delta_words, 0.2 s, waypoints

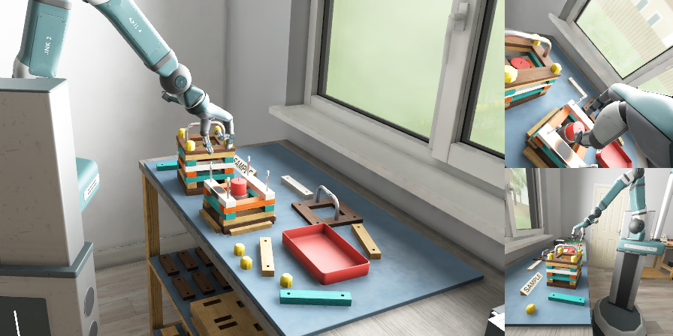R -74 496 1339, 8 100 -1, 84 -6 54, 23, tips 15 20 124, 15 73 125, 7 43 74. Base. Camera 714, 1 38 92, 100 -3 0

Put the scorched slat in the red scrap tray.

R right 3 down 13 near 28 tipaway 1 cw 6 tipleft 1 open 1t500499500i500500500m500500500 B500500500
